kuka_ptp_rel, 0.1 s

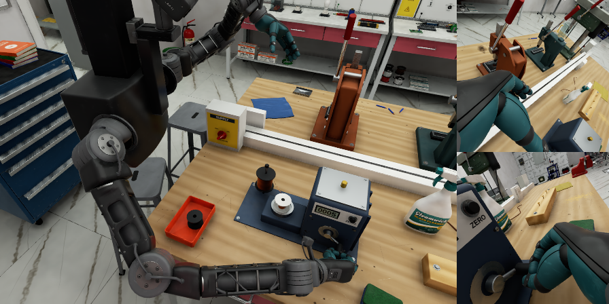R joints 42 39 -43 70 88 -32 27, 715 -220 65, 16 80 -57, 98 -20 0, 8, tips 15 28 125, 20 34 101, 4 68 125, -12 48 117. L joints 93 67 -46 122 85 -93 122, 473 227 487, 38 -71 -59, -68 -65 34, 96, tips 15 12 123, 21 -106 124, 4 -106 125, -13 -107 122. Torso joints 300. Base. Camera 473 -715 859, -15 73 -66, 98 20 0

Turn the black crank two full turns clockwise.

R: PTP_REL {A1 -2.15, A2 1.66, A3 -0.19, A4 3.34, A5 -1.52, A6 1.46, A7 2.34}
R: GRIP(6.0)
R: SET_index({index_x -1.0, index_y -0.9, index_z -0.6})
